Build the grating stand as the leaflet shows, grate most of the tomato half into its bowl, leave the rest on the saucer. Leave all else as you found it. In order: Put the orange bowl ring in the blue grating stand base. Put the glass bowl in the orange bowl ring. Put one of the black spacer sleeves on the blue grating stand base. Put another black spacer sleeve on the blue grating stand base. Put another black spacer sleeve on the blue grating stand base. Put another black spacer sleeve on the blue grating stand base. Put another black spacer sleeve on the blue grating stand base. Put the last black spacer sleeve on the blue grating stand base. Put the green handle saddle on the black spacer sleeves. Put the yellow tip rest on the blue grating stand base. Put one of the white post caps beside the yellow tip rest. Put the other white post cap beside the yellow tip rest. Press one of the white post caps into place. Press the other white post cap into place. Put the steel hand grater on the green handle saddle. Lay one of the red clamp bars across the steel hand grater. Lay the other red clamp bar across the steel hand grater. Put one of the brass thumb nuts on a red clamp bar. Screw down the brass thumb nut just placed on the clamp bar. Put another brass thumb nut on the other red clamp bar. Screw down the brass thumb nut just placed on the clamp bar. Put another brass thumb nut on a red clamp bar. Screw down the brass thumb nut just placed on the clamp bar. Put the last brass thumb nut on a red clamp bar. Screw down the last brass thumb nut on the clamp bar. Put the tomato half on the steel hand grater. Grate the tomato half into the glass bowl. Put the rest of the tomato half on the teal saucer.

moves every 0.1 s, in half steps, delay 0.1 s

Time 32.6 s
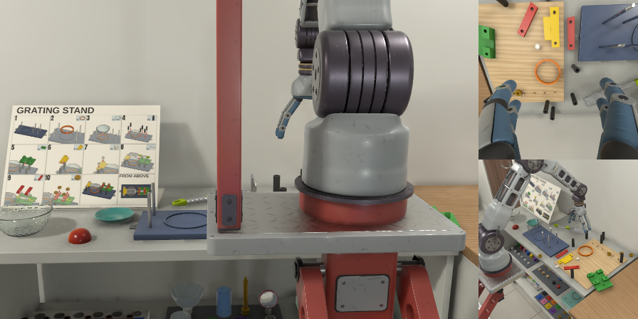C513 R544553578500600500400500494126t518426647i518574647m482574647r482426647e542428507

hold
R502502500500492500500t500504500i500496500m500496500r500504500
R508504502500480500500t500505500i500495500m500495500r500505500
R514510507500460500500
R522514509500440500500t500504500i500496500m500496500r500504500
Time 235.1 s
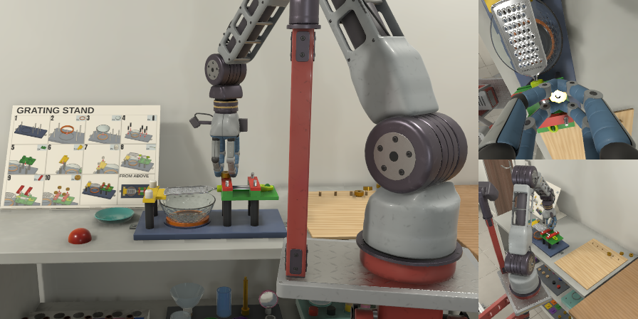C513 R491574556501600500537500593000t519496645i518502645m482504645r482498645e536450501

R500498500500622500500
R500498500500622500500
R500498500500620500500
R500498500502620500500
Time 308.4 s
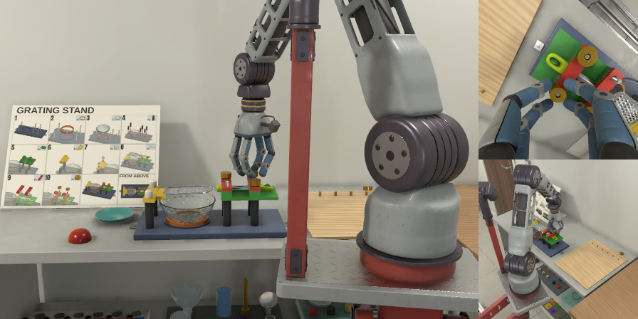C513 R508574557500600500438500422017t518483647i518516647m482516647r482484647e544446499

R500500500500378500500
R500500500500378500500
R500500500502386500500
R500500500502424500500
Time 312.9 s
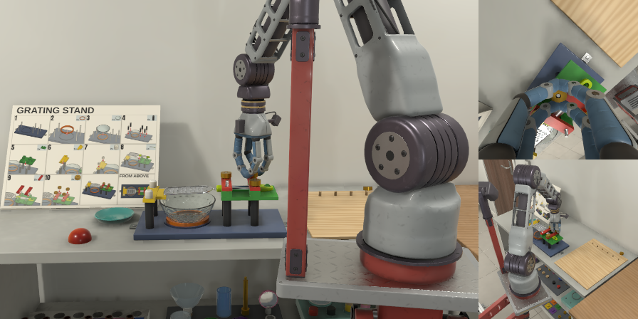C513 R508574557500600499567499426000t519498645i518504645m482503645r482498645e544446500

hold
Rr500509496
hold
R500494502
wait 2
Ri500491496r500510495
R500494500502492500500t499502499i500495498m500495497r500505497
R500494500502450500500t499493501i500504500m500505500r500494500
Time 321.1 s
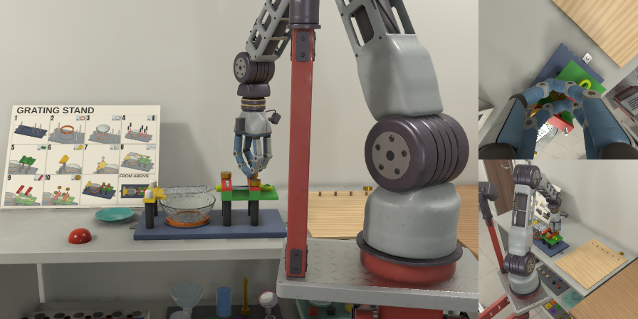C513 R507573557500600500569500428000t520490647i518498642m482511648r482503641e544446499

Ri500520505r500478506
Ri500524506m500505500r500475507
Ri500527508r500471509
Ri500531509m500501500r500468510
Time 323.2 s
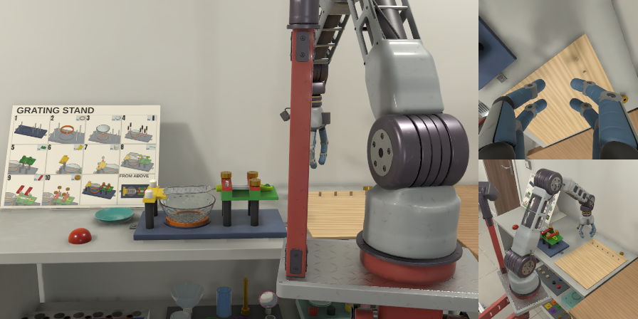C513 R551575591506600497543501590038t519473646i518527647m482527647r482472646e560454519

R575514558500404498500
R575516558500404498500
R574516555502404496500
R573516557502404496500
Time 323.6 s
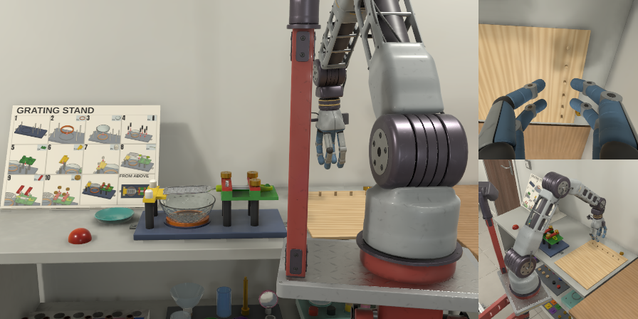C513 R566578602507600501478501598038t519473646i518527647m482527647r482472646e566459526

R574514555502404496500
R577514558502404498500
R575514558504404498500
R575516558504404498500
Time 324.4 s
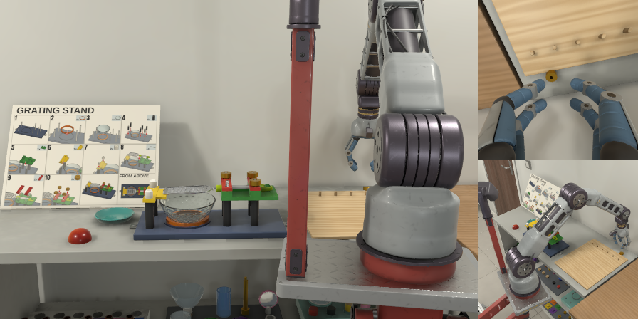C513 R597588626500599511400500502038t519473646i518527647m482527647r482472646e584475541

R510538506502486500500
R502522500
R500510502500498498500
R500504500
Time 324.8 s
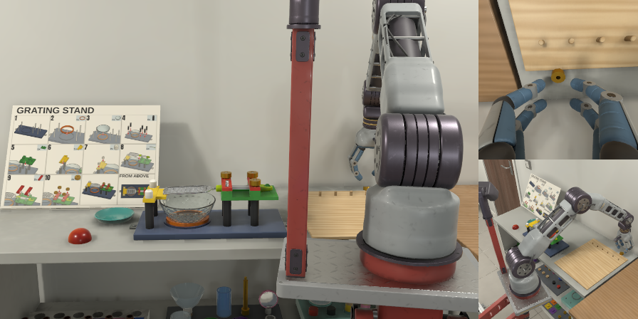C513 R598593627499599512400499495038t519473646i518527647m482527647r482472646e585478543

R500502500500500500500
hold
hold
R498516500
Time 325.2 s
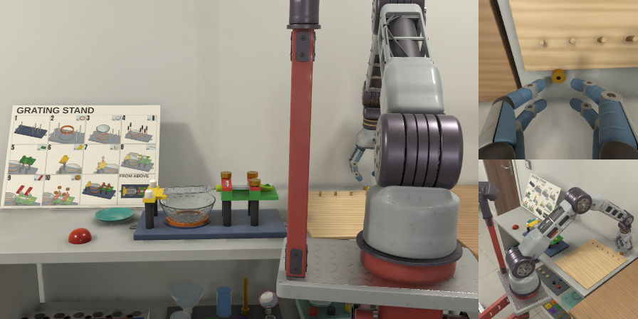C513 R598594627499599512400500495038t519473646i518527647m482527647r482472646e585478543

R498532500502500500500
R498540500
R500534500
R500522502
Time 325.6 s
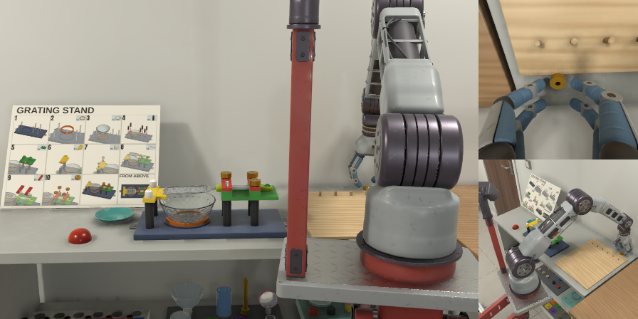C513 R598599627499599512400500495038t519473646i518527647m482527647r482472646e586481544

hold
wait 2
Rt500503500i500497500m500496500r500503500
Rt500507500i500493500m500493500r500506500
Rt500510500i500490500m500490500r500510500
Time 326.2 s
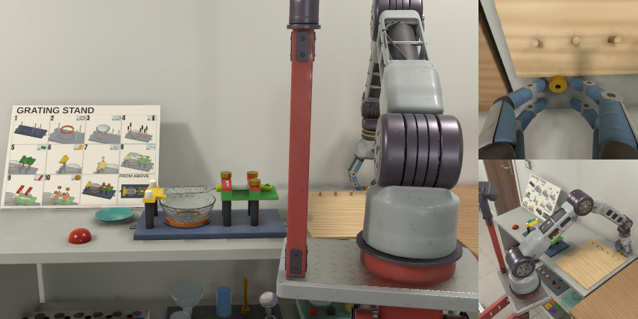C513 R598602627499599512400500495038t519473646i518527647m482526647r482473646e586482545

Rt500505500i500495500m500495500r500510500
Rt500505500i500495500m500495500r500504500
Rt500501500i500498500m500499500
Rt500507498i500489497m500490497r500507498
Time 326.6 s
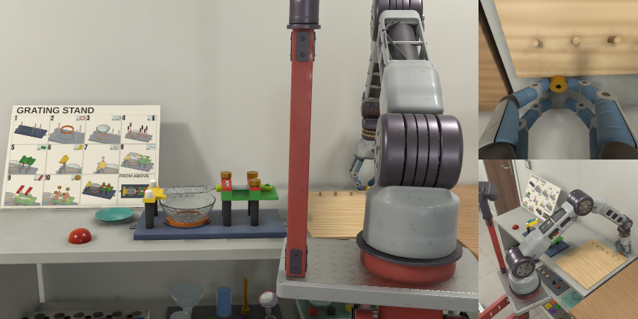C513 R598601627499599512400500495024t519481647i518521647m482518647r482482646e586482545

Rt500512495i500480492m500483493r500516494
Rt500517493i500475489m500478490r500521491
Rm500485492
R500488500t500518493i500475490m500489495r500511495
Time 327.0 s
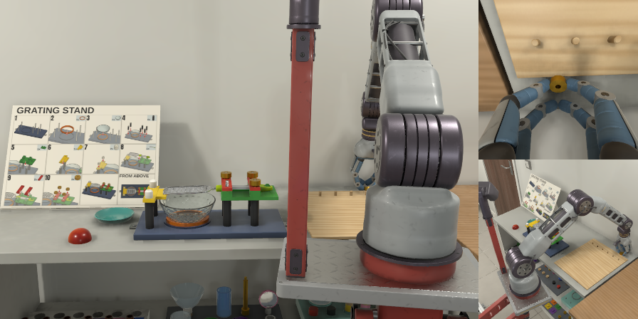C513 R598602627499599512400500495021t519482646i518519646m482505642r482493642e586482545

R500466500
R500436500
R500410500t500516494i500476490m500490496
R494392494t500515494i500477490m500492496r500508496
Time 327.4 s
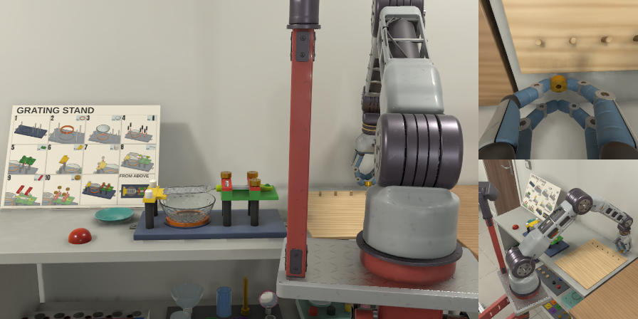C513 R598595627499599512400500495020t519483646i518519647m482505642r482493642e585479543

R485388487t500513495i500479492m500493497r500507497
R463400472502500500500t500512496i500481493m500495498r500505498
R442422453502498500500i500482494m500496499r500504499
R423448438504498500500t500511496i500483494m500497499r500503499
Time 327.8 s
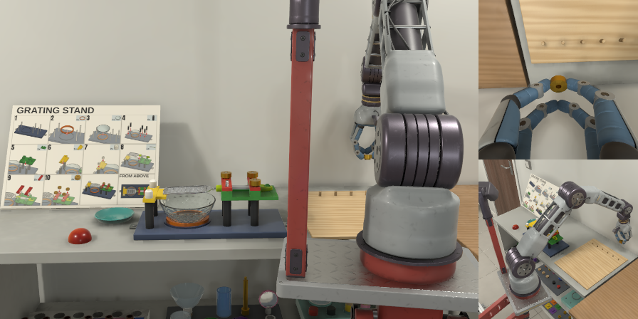C513 R594574624499599513400500495021t519482647i518519647m482505642r482493643e583467534

R415470432504498500500t500510496i500485494m500498499r500502499
R411484428504498500500t500508497i500487496m500501500r500500499
R409494426504498500500t500507497i500489496m500502500r500498500
R407498426504498502500t500507498m500502501r500498501
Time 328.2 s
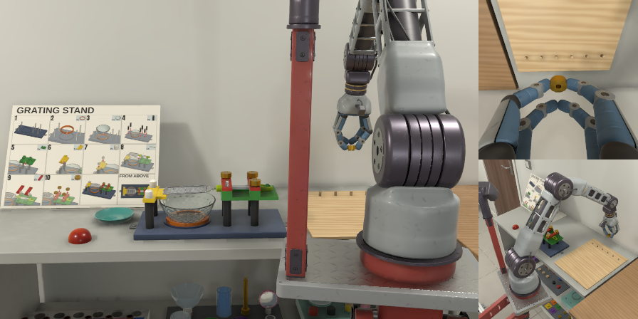C513 R576566609499599517400500493021t519482647i518519647m482506643r482492643e572453518

R409500426506498502500t500509497i500486496m500499500r500501500
R409500428t500513495i500482493m500494497r500507497
R409500428504498500500i500481493m500493497
R409500428504498500500t499512496i500483494m500495498r500505498
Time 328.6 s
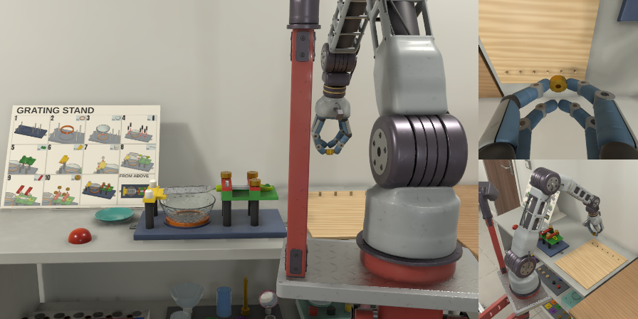C513 R557566595499598521400500492021t519482647i518519647m482506643r482493643e565446507

R409498426506498500500t499511496i500484494m500497499r500503499
R409500428506498502500r500502499
R409500428t500510496i500485494m500498499
R409500426504498502500t500509497i500486495m500499500r500501500
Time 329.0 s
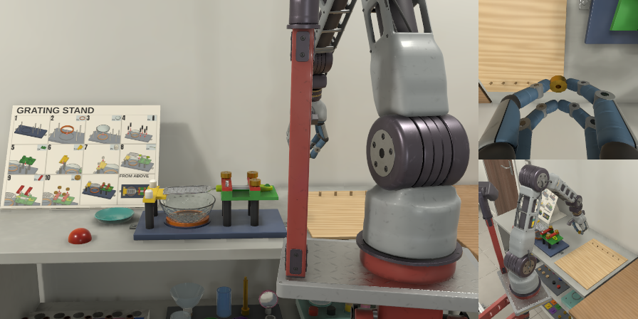C513 R541566582498597525400501491021t518482647i518519647m482506643r482493643e560443498

R409500426504498500500r500501500
R409500426504498500500
R409502428504498502500i500487495
R409500428506498502500t500509497i500488496m500500499r500501500
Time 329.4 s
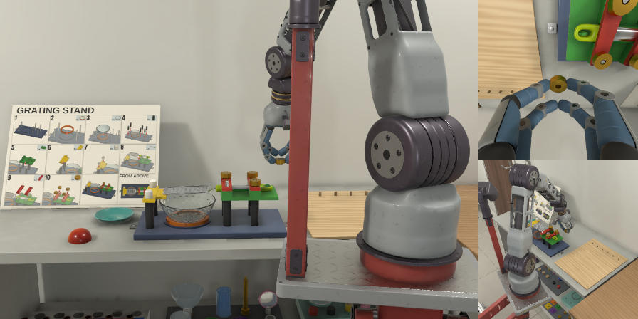C513 R523566567498596528400501490021t518482647i518519647m482506643r482492643e555440490

R409500428t500508497m500501500r500499500
R409500428504500502500i500489496
R411500428504498502500
R423504436504498502500t500510496i500487495m500498499r500502499
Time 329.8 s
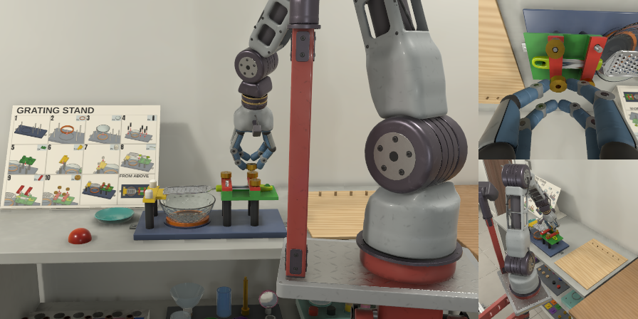C513 R504566553497595532401501489021t518482647i518519647m482507643r482491643e549439483

R444510455t500511496i500484494m500496498r500504498
R469514477502500500500t500512496i500482494m500495498r500506498
R486508489i500481493m500494498r500506498
R494504496
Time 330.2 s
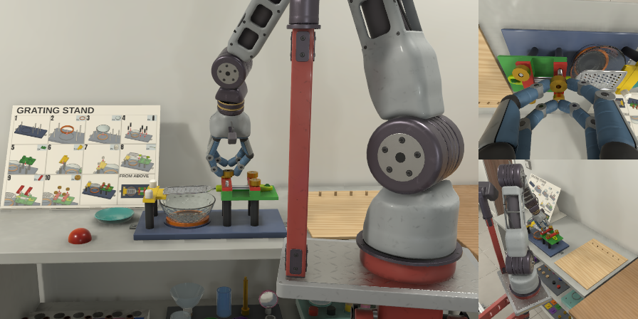C513 R492568543497594534401501489021t518482647i518519647m482506642r482492643e544440480

Ri500482493m500496498r500504498
Rt500510496i500485494m500498499r500502499
Rt500509497i500487496m500501500r500499500
Rt500508497i499489496
Rm500501500r500499500
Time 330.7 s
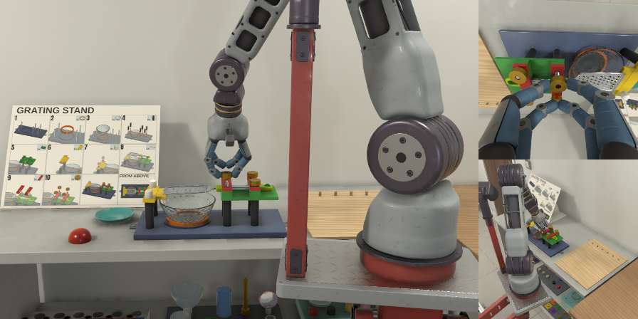C513 R492568543497594534401501489021t518482647i518519647m482506643r482492643e543440480

R502506500i499488496
R502510500t500509496i499486495m500498499r500502499
R502514500t500511496i499484494m500496499r500504499
R502514498i499483494m500495498r500505498
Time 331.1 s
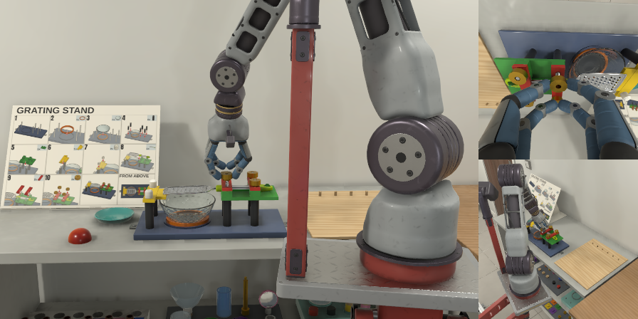C513 R492569543497594534401501489021t518482647i518519647m482507643r482491643e543440481

R502516498t501514495i499479492m500492497r500508497
R500516500i499479491m500492496r500508496
Ri499480492m500493497r500507497
Rt500512496i499482493m500495498r500505498
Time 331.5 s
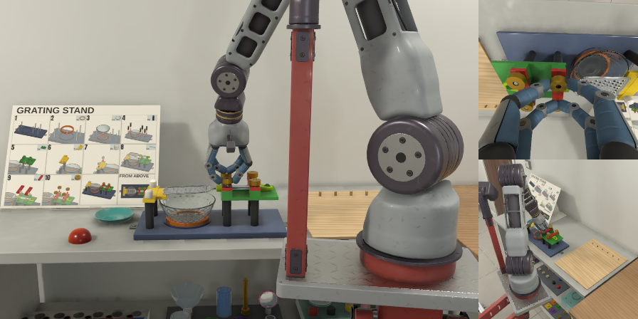C513 R492572542497594534401501489021t519482646i518519647m482505643r482493643e541441482

Ri499483494m500496498r500504498
Rt499511496i499484494m500497498
Ri499484495m500498499r500503499
R502502502496526502500t500510496i499485495r500502499
R508504504488570501500t500511496i499484495m500497499r500503499
R510504502480606503500i499484494
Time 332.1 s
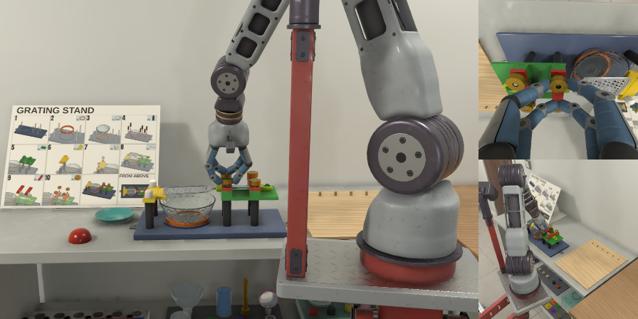C513 R492572542498594533400500494021t518482647i518519647m482506643r482493643e541441482

R512504501478622507500i499483494m500496498r500504498
R512504497481624511500t500512496i499483494
R512504493483624515500i499483494
R511504488487624519500i499484494
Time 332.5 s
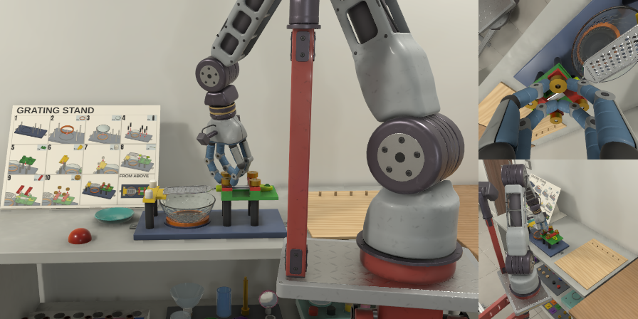C513 R495573542513598515425500566021t519482647i518518646m482506643r482493643e537444488

R509504486491624522500
R505504484497624520500
R501504484499622516500
R497502484502622510500t500512496i499485495m500497499r500503499
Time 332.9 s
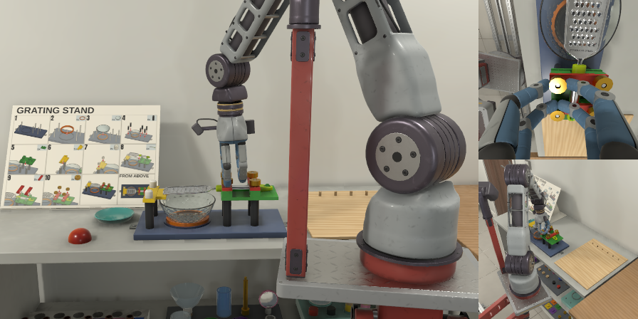C513 R496573538505600500500500600021t518482647i518518646m482505643r482493643e539444490

R491502484502622504500
R487502485500622502500
R484502489500622500500t500511496i499486495m500498499r500502499
R484502493500624500500i499487496m500499500r500501500
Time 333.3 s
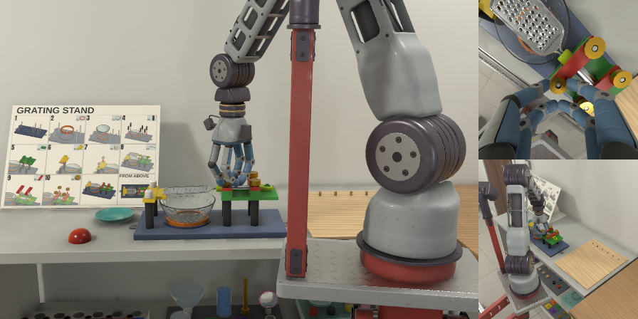C513 R495574535500600500575500566021t518482647i518519647m482506643r482493643e541443488

R482502497500624500500t500509496i499488496m500499500r500500501
R482500501500622500500t500509497i499488496m500501500
R482502503500622500500i499489497
R486502505500598500500i499488496m500499500r500501499
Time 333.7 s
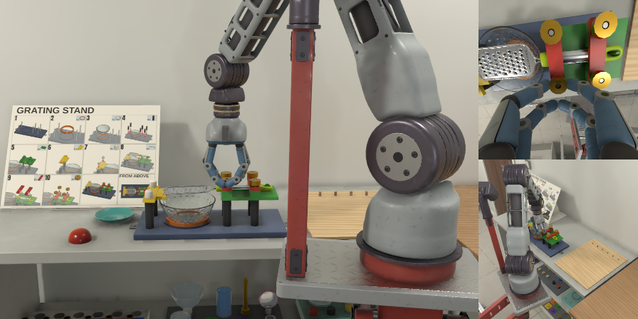C513 R491574534500600500599500486021t518482647i518519647m482506643r482492644e539444488

R492500504500552500500i499488496
Rt501509497i499488496
R500502500500502500500i499488497m500499500
Rt501508497i499489497m500501500r500499500
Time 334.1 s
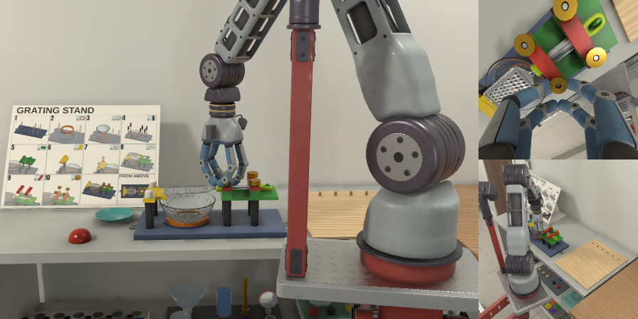C513 R490574535501600500584500445021t518482647i518519647m482506644r482492644e538444489

Rt500508497i499489497
Rt500506498i499492498
R500502500500498500500t500502499i500497499
Rt500499500i500501500
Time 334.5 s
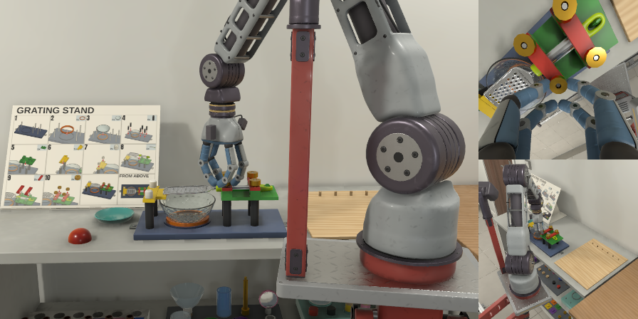C513 R490574535501600500584500445022t519482647i518519647m482507644r482491644e538444489

R500500500500496500500
R500500500500488500500t500499500m500501500r500499500
R502500502500452500500t500499500i500501500r500498500
R504500504500410500500t500497500i500503500m500504500r500496500
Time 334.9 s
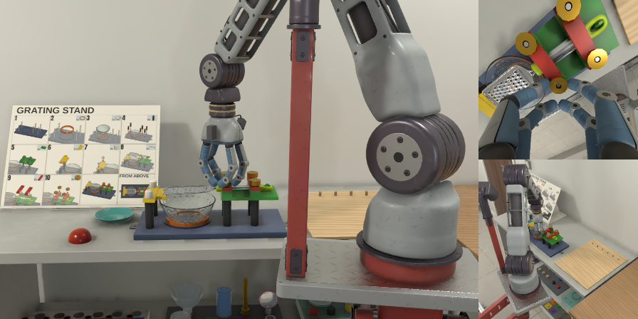C513 R490574535501600500587499451025t519480647i518521647m482508644r482491644e538444489

R504500506500386500500t500494500i500506499m500511501r500490501
R502500506500380500500i500504499m500514502r500488502
R502500506500378500500t500497500i500503499m500513503r500489503
R504498506500378500500i500501499r500493502
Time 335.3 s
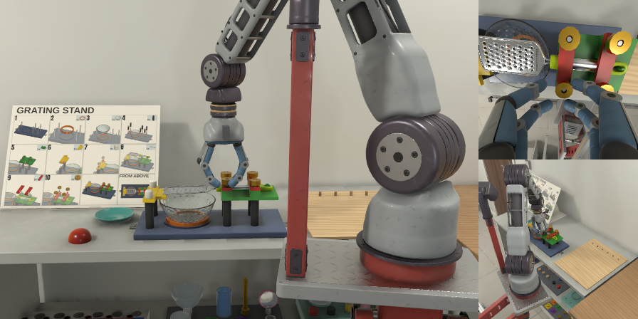C513 R490574536501600500593499536038t519475647i518529647m482520645r482479645e538444490

R504498506500380500500i500499499m500505501r500496501
R504498504500380500500i500497500
R504500504500380500500i500497500
R504500504500380500500
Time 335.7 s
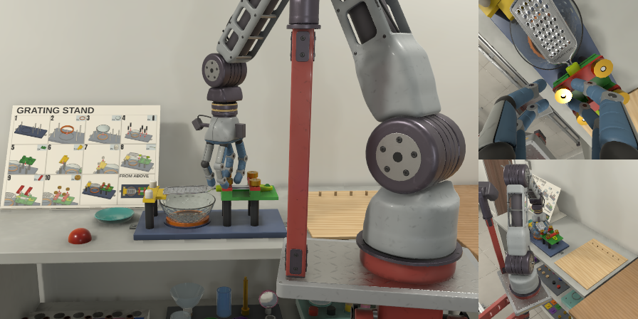C513 R491573537501600500535500594036t519474647i518527646m482525646r482476646e538444490

R504500506500380500500
R504498506500378500500
R504500506500378500500
R504500504500380500500
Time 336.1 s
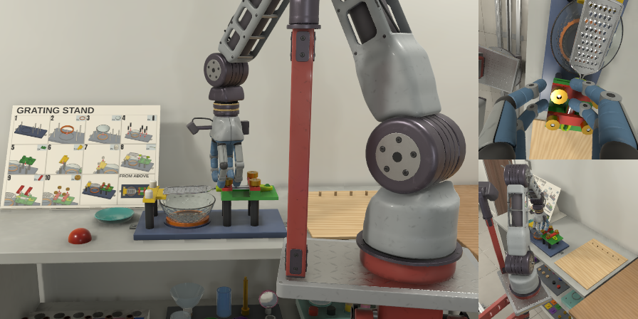C513 R492573538500600500453500589035t519474647i518526646m482525646r482476646e539444490

R502500502500380500500
R500498500500380500500
R500500500500380500500
R500500500500378500500
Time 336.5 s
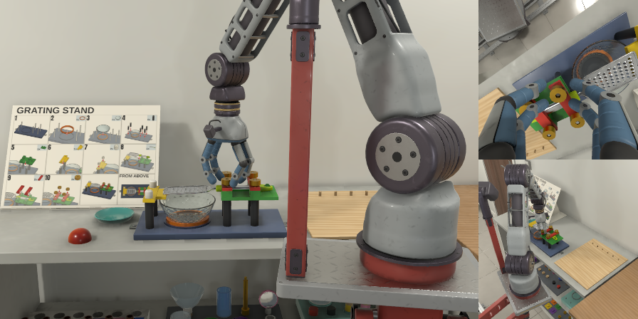C513 R492573538500600500406500535035t519474647i518526646m482525646r482476646e539444490

R500500500500378500500
R500500500500380500500
R500500500500380500500
R500500500500380500500
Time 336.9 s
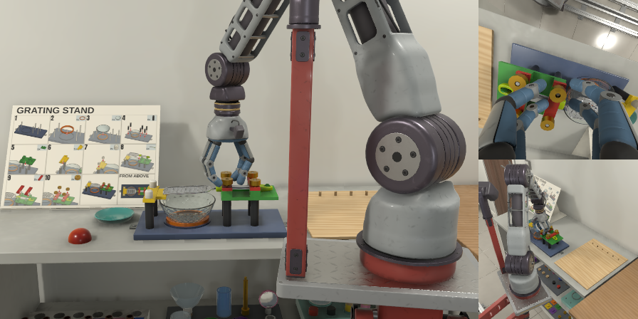C513 R492573538500600500412500453035t519474647i518526646m482525646r482476646e539444490

R500500500500380500500
R500500500502380500500
R500500500502378500500
R500500500500378500500
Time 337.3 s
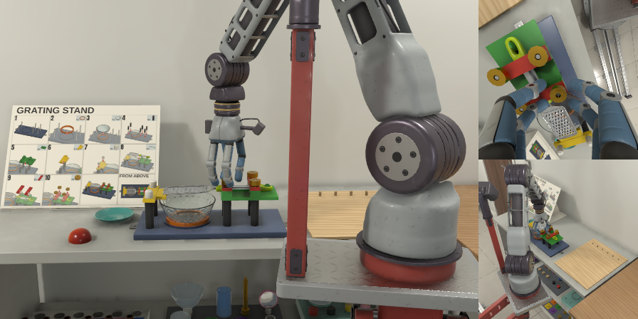C513 R492573538500600500476500403035t519474647i518526646m482525646r482476646e539444491

R500500502500380500500
R500500500500388500500
R500500500500426500500
R500500500500468500500
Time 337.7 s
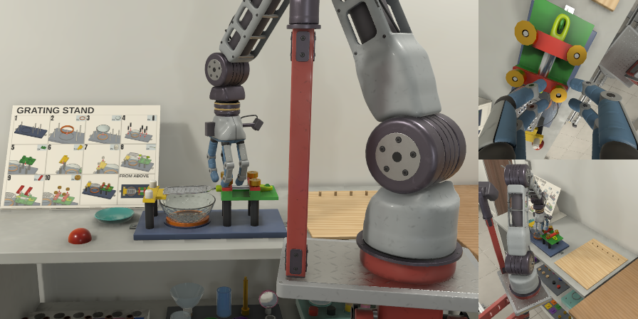C513 R492573538500600500552499415035t519474647i518526646m482525646r482476646e539444491

hold
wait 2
R500500500500502500500t500504499i500497500m500497500r500503500
Rt500506499i500496500m500496500r500504500
R500500500500504500500t500505500i500496500m500496500r500504500
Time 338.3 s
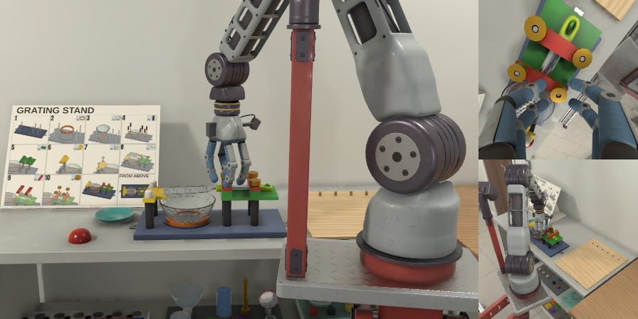C513 R492573538500600500557500418032t519476647i518525646m482524646r482477646e539444491

Rt500504500i500496500m500496500r500504500
R500500500500504500500t500504500i500496500m500496500r500504500
Rt500505500i500496500m500496500r500504500
R500500500500504500500t500504500i500496500m500496500r500504500
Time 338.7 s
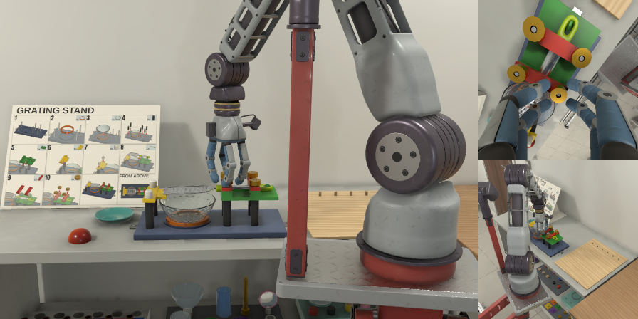C513 R492573538500600500556500417023t519481646i518521646m482520646r482481646e539444491

Rt500504500i500496500m500496500r500504500
Rt500504500i500496500m500496500r500504500
R500500500500502500500t500504500i500496500m500496500r500504500
R500500500500504500500t500504500i500496500m500496500r500504500
